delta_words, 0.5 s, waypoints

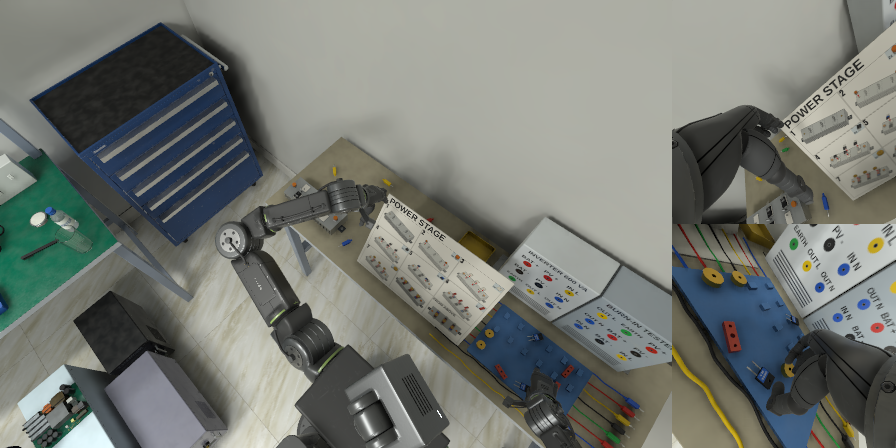R 474 1174 84, 11 99 -6, 47 0 88, 17, tips 14 19 90, 14 60 91, 5 37 62, -9 34 56, -18 33 50. L 46 898 516, 0 100 0, -68 0 -73, 81, tips 13 10 103, 18 -89 104, 3 -90 105, -11 -90 102, -24 -88 86. Base. Camera 1211, -6 88 47, 100 7 0

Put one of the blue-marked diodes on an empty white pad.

R left 1 down 32 away 1 tipaway 0t500500500i500500500m500500499r500500500l500500500 L right 0 B500500500
